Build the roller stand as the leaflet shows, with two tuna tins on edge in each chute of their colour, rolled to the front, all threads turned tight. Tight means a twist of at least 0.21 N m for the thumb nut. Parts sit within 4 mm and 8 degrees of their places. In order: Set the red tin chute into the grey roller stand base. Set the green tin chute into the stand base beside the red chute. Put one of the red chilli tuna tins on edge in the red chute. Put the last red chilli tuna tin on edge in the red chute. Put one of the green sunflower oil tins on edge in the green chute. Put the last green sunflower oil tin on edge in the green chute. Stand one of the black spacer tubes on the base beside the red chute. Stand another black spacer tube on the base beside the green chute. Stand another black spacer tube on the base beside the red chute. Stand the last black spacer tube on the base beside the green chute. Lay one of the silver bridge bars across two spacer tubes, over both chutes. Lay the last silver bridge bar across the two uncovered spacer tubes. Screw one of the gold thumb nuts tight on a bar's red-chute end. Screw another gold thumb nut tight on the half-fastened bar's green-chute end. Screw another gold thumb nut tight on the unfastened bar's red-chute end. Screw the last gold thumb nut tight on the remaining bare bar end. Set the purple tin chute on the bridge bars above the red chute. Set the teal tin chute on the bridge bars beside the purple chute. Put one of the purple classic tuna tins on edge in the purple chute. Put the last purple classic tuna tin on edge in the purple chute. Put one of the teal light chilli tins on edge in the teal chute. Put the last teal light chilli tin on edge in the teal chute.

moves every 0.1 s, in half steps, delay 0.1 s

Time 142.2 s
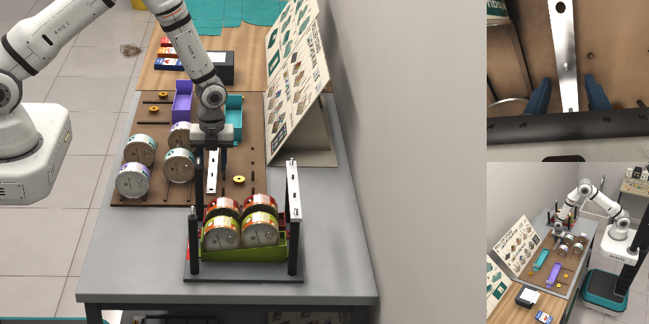C532 R474758644500600500600500499046e431618632

hold
hold
hold
hold
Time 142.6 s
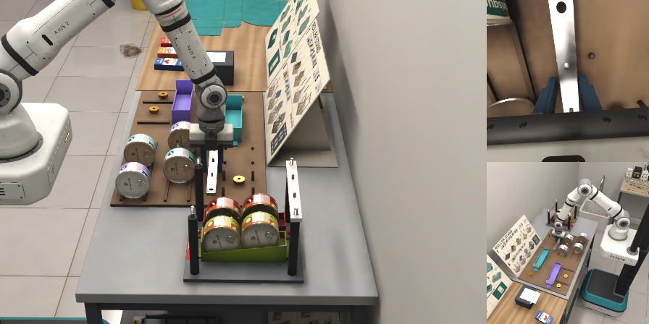C532 R474758644500600500600500499024e431618632

hold
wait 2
R500476500
R502448500
R500418500
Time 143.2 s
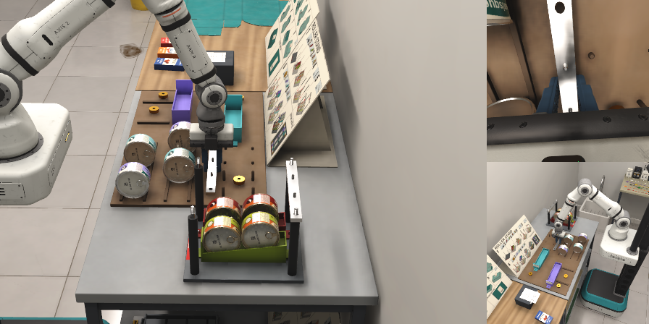C532 R474754644500600500600500499023e429614632

R498400500
R500392494
R499392484
R498400466
